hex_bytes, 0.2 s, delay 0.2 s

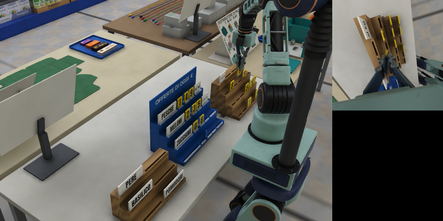R 371 841 1591, 0 100 1, 82 0 -57, 4. Base. Camera 1049, 0 57 82, 100 -1 0

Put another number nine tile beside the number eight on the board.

5E77F27C3800800800FFF800800800
